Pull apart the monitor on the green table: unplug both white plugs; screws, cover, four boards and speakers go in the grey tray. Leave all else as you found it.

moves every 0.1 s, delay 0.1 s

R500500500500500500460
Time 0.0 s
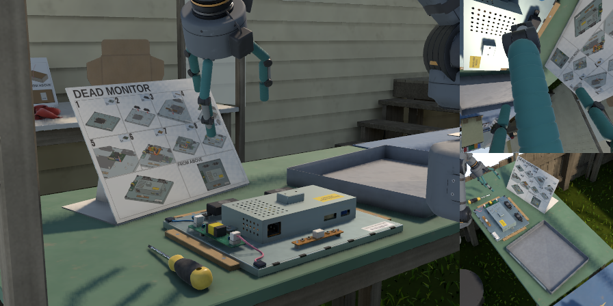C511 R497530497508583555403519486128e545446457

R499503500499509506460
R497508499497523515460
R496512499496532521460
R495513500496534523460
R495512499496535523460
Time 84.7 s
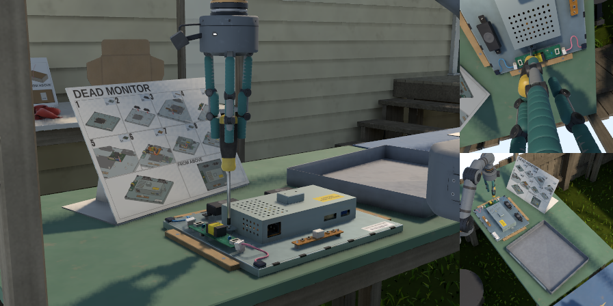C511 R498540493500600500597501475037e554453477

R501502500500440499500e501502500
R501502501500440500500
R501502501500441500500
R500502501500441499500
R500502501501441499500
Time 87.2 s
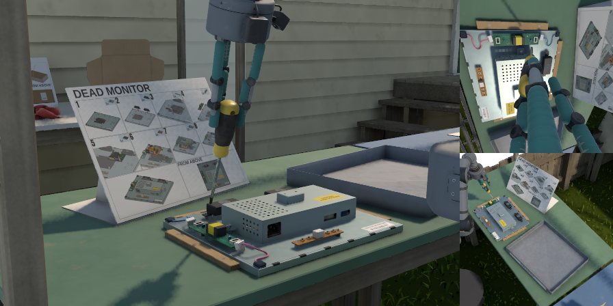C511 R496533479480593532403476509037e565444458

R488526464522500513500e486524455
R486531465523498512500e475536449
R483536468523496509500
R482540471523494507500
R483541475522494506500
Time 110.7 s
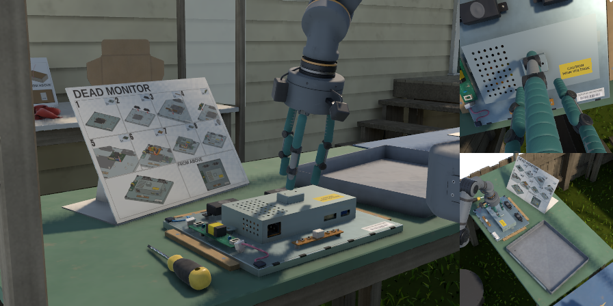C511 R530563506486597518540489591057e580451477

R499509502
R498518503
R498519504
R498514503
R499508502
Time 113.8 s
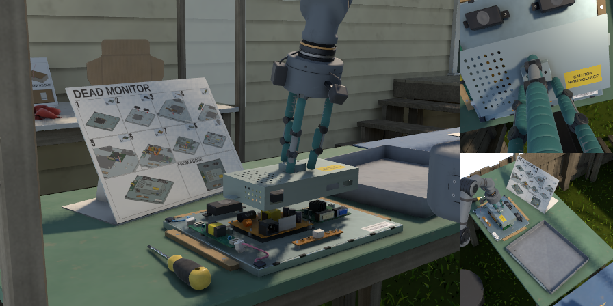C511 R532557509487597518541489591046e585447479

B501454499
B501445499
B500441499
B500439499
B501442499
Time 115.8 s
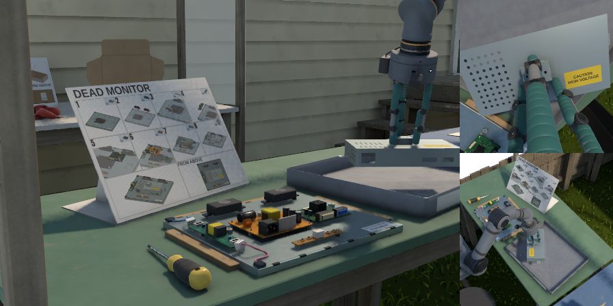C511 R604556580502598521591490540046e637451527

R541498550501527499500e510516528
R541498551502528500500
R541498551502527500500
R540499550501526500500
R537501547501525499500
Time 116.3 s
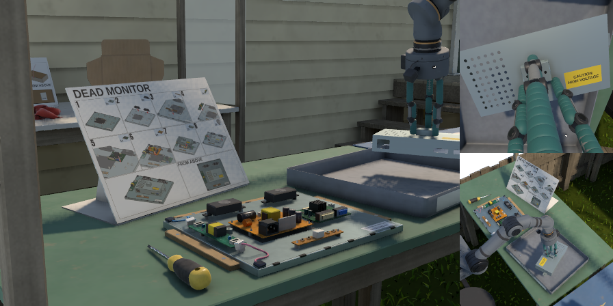C511 R627556607513598517599489489046e641461545

R527510534502519499500
R515517520503510499500
R505512508
R500502502501500500500
hold
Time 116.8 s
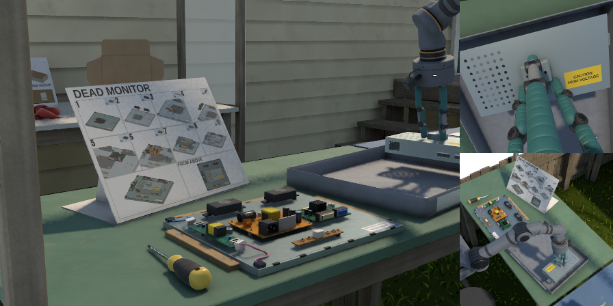C511 R635561618516597515595489470046e642470554

R499499499
R499501499
R499510500
R500520500
R500524501
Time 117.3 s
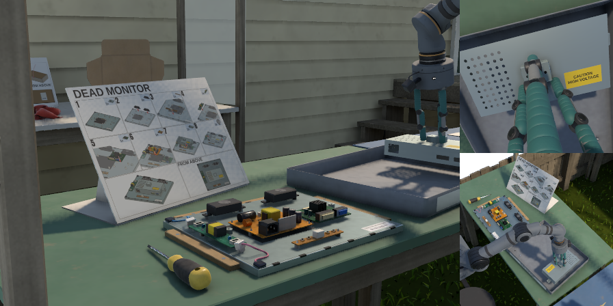C511 R635566618516597515595489471046e642472555

R500521501
R500515500
R500509499
R500505499
R500503500500500499513
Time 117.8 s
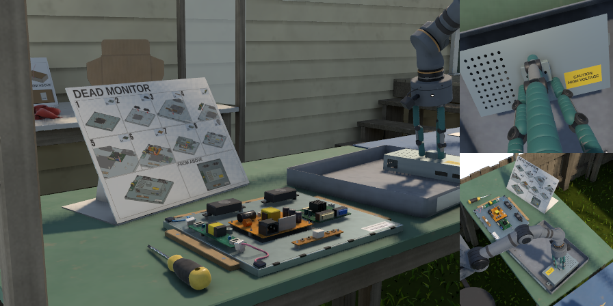C511 R635574618516597516595489470046e641476556

hold
hold
hold
hold
hold
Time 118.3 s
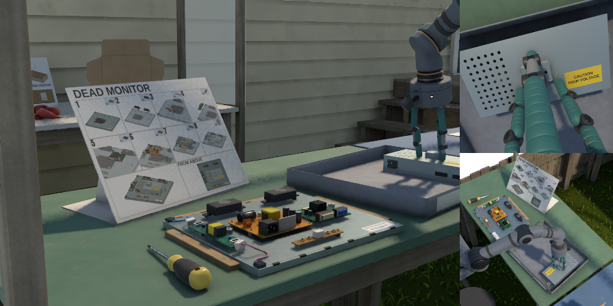C511 R635574618517597515595488470059e641477557

hold
R496484496
R491470490500498500500e500482488
R478472478500494500500
R466482467500491500500
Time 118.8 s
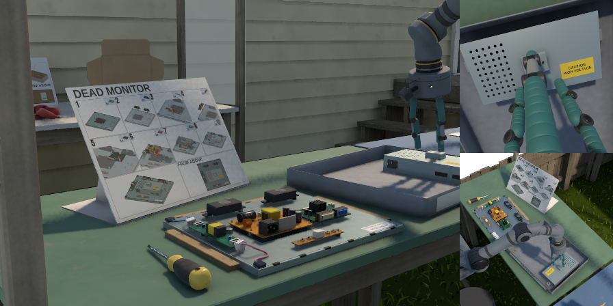C511 R630565613516597516596488474059e640470551

R457492460500488500500
R455498458500487500482
R455500457500487500500
R455500456500487500500
R455500457500486500500
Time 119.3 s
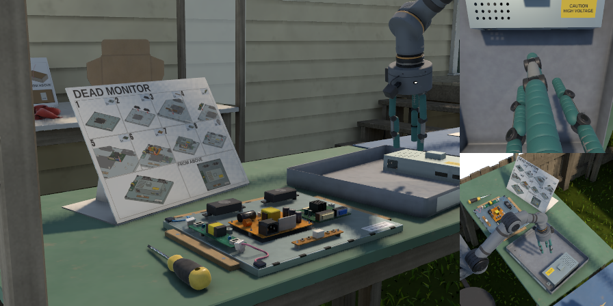C511 R606563590512597522599488498043e630460536

R455500457500486500500
R455500457500487500500e481498475
R454500457500487500500e481500475
R456500457500486500500e479499477
R455500457500486500500e478497477
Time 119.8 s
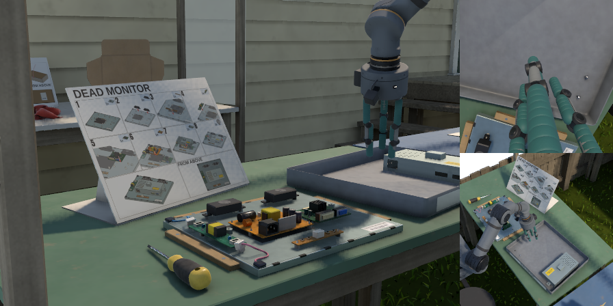C511 R582563566506596526596488523041e619458522

R454501457500487500500
R454501456500487500500
R455500457500486500500
R455500457500486501500
R455500457500486501500
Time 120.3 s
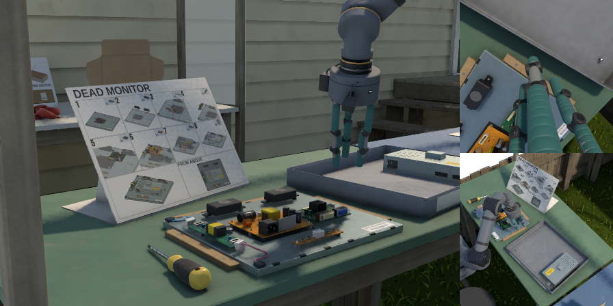C511 R557563542499596527587487547041e605458510

R454500456501486500500
R454500457501487500500
R455501457501487500500
R455500457501486500500
R455500457500486500500
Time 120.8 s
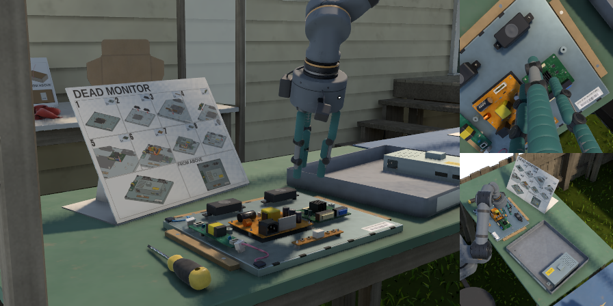C511 R533563518493596528572485568041e589462497

R455500457500487501500
R455500457501487501500
R454500457501486501500e471515475
R454501457501486501500e472518475
R456505459501487501500
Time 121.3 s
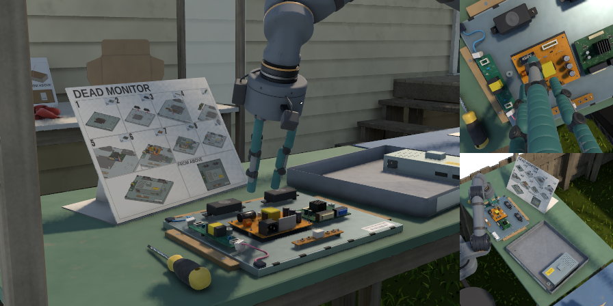C511 R508564494486595526553485584041e572470483

R458510463501488501500
R468518478501491501500
R481522493500495501500
R493515502
hold
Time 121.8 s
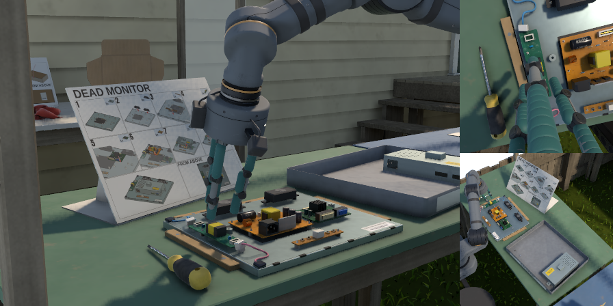C511 R494572484483595525541484590041e561480476

R500500501
hold
R499502500
R499509503
R498516505
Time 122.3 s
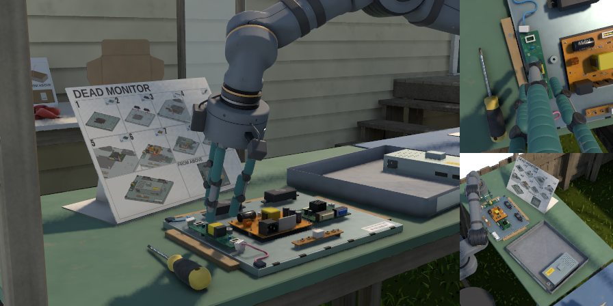C511 R494573484482595525541484590041e561481476

R497517505
R497514503
R499508502
R500503501
hold
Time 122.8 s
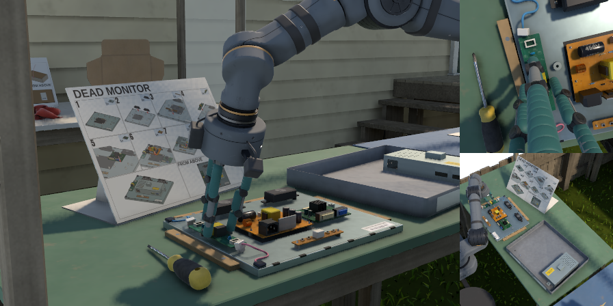C511 R493579486482595525541484590041e559485477

R500501500500500501477
hold
R500500500
hold
hold
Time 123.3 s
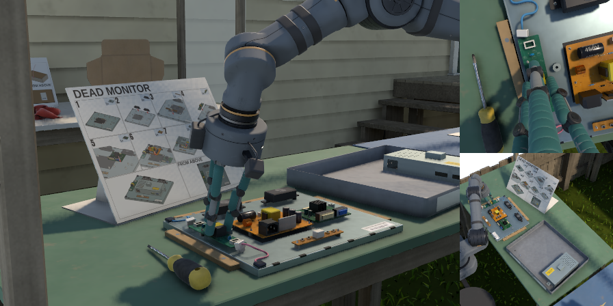C511 R493580486481595525541484590027e560485477

hold
hold
hold
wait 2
R500498498
R500495498
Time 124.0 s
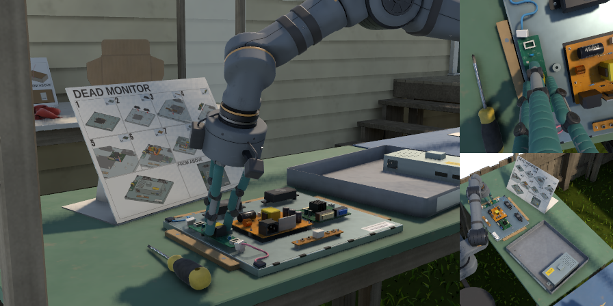C511 R493580486481595525541484590026e560485477

R500493498
R500490498
R500483498
R501480500
R505475507500500499500
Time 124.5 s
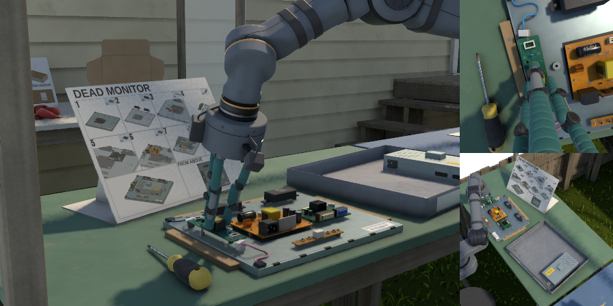C511 R493575486481595525541485590026e561481477

R511469515
R525477529500499500500
R536491541500498500500
R541499548
R541501549499499499500
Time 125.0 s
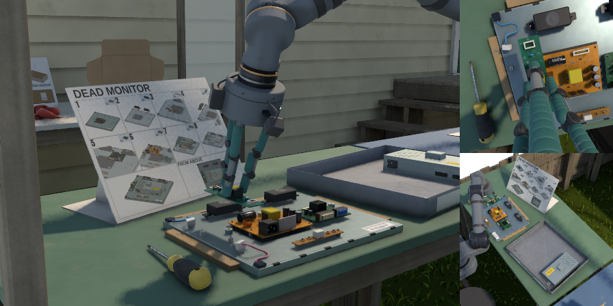C511 R505564500480595525539485591026e575469489

R541501547500498499500e536490530
R542500547500498499500e534489528
R542501547e533487527
R541502548500499499500e532490526
R540499548500498499500
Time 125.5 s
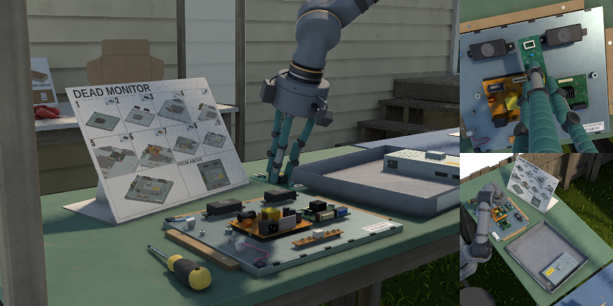C511 R527565527479595524536485592026e594463505

R542500547
R541500547500499499500
R540501548500498499500
R540501548
R541501547500499500500
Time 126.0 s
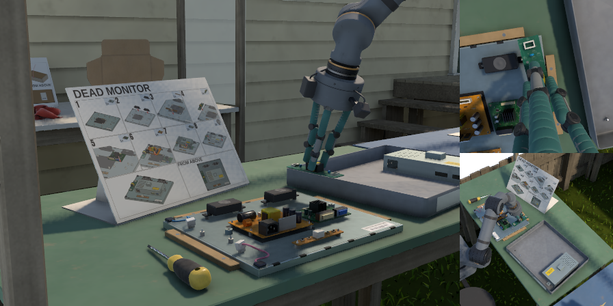C511 R549565553479595523533485593026e609459519

R541501546500498500500
R538504543
R526512531
R514518518
R505512507
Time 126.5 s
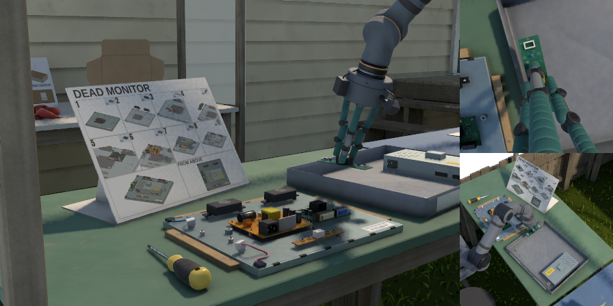C511 R567569574479595522531485594026e618461530

R501504501501499500500
hold
hold
R500511500
R500522500e496515505
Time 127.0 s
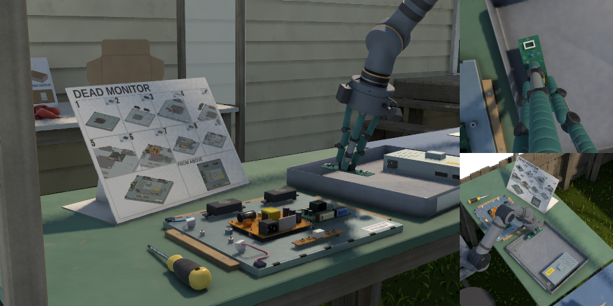C511 R568572575479595523530484594026e618463531

R501524500e497518505
R501520500e497515504
R501516500e496509504
R500511500499500500500e497507504
R500506500
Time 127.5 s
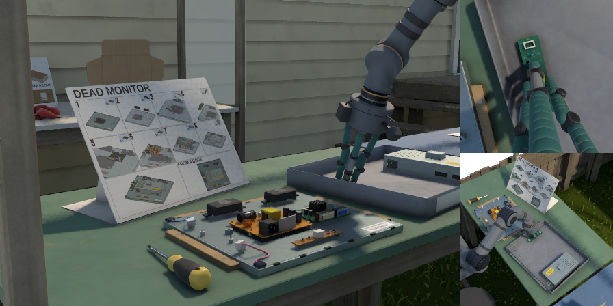C511 R568583575479595523530484594026e616470533

R500503500500500500513
hold
hold
hold
hold
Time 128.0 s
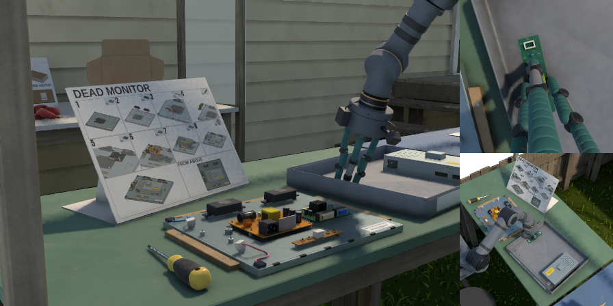C511 R568584575479595522530485594039e615470534

hold
hold
hold
R504484496
R507467491
R507456484
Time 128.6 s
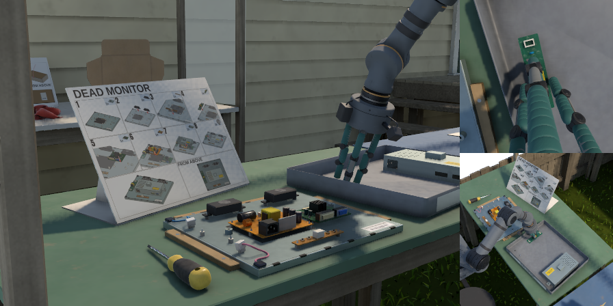C511 R570577574479595522530485594039e618465531

R502457477500501500500
R487471465500502500500
R472487452500502500505
R463496446500502500500
R462498446500502500500
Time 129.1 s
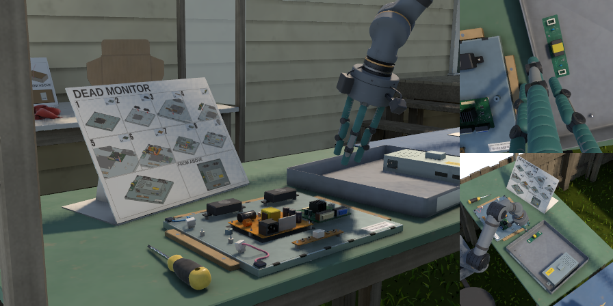C511 R561564553478595524533484593044e617455516

R463499446501502500500
R464499446501503501500e478507469
R463498447e479510471
R464498447500502501500e474509473
R463499447500502501500e472507473
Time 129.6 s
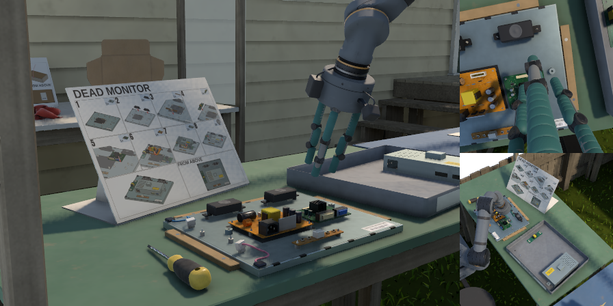C511 R541563523478594526537483591044e604458500

R462500447501502501500e473510471
R463502449501502501500e469515471
R465507453501502501500
R473517471
R483523490500501501500
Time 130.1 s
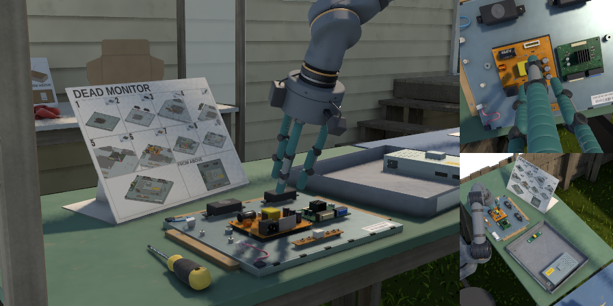C511 R523567498479594529541482589044e588466486

R492515500
R498504501
hold
hold
R498510503500499500500
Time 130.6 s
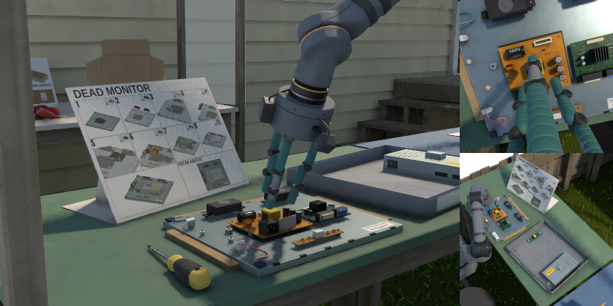C511 R520570498478593528542483589044e586469486

R497518505
R497519506
R497514504500499500500
R498508502
R499504501500500500500
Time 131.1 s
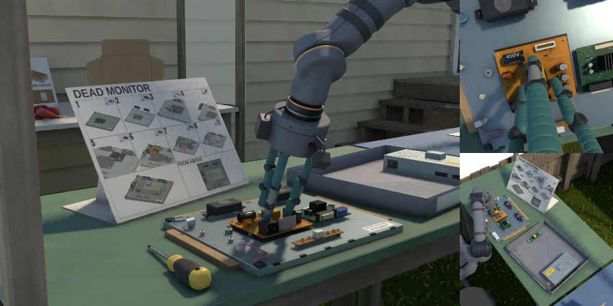C511 R519578500478593528540482590044e583475487

hold
hold
R500500500500500500477
hold
hold
hold
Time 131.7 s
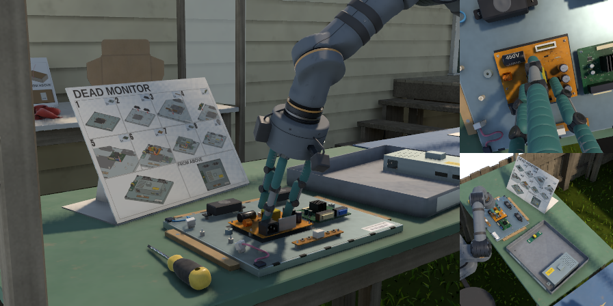C511 R519579500479593528541482590035e582475487

hold
hold
hold
hold
hold
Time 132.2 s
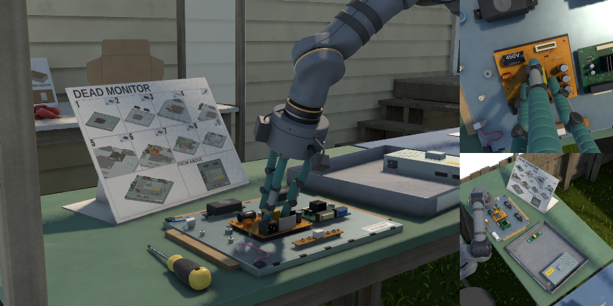C511 R519579500479594528541482590034e582475487

hold
R500498500
R501495500
R501493500
R501491500
R500489500
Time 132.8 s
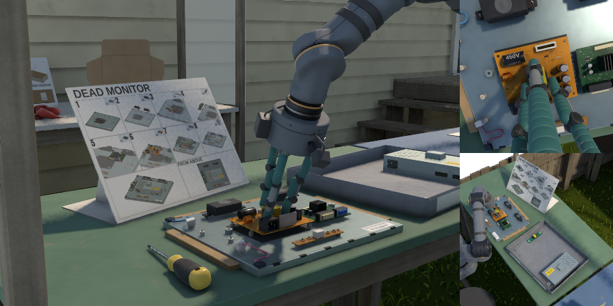C511 R519576500478593528541482590034e583473487

R501483501
R507473505
R517467511
R532477522500499500500
R546492532
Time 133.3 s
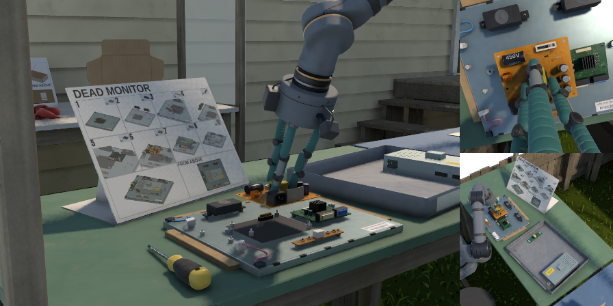C511 R526564506478593528540482590034e592463490

R553500537500498499500
R553500537
R552500536500499499500
R553500536500499499500
R553500536
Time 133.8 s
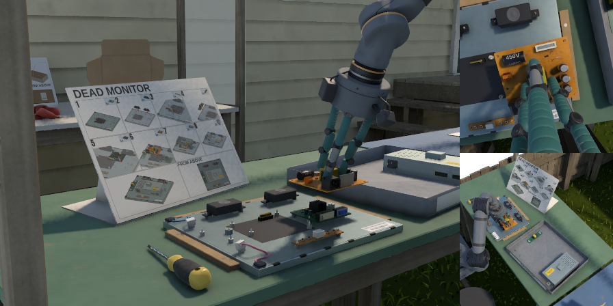C511 R555564526477593528537482591034e615454500

R552500537500499499500
R552501537500498499500e535493517
R553501537
R553500537500499499500
R552499536
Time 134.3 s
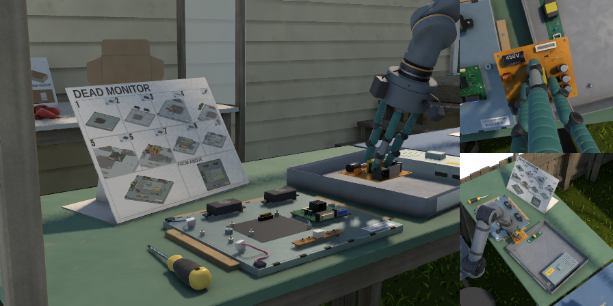C511 R584564547476593527534482592034e634449510

R547500532500499499500
R543501530500499499500
R537500526
R528500521
R522499517501500499500e498491516
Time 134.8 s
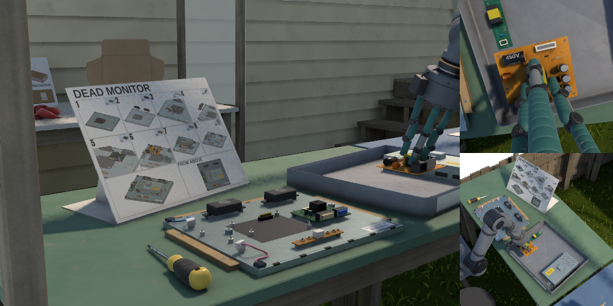C511 R605565562476593526533483593034e642444521

R520498516e498493514
R520498516500500499500
R524498518500500499500
R533499524
R539502528500499499500
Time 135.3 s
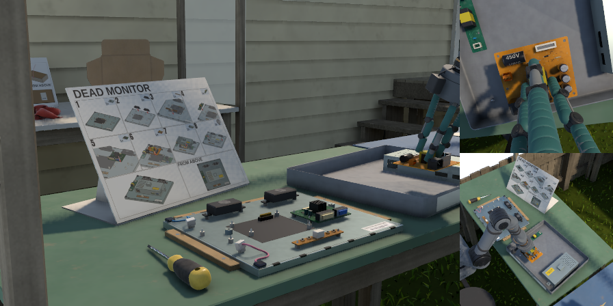C511 R618565571476593526531482593034e645442529

R533510522
R521517514
R510512506
R503504501
hold
